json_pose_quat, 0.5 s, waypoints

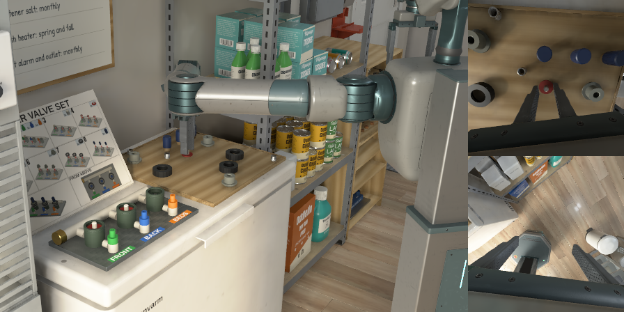R 504 -140 1162, 0 0 -100, 0 -100 0, 128. L 525 598 883, 0 0 -100, 82 -57 0, 34. Base. Camera -1382 915 1691, 89 -22 -40, -23 -97 4
{"right": {"position": [0.504, -0.140, 1.162], "rotation": [0.001, 1.000, 0.000, -0.001], "gripper": 0.128}, "left": {"position": [0.525, 0.598, 0.883], "rotation": [0.000, -0.886, -0.463, 0.001], "gripper": 0.034}, "base": [0.000, 0.000, 0.000]}

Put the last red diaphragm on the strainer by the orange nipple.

{"right": {"position": [0.503, -0.140, 1.162], "rotation": [0.000, 1.000, 0.000, -0.001]}, "left": {"position": [0.526, 0.598, 0.883], "gripper": 0.000}}
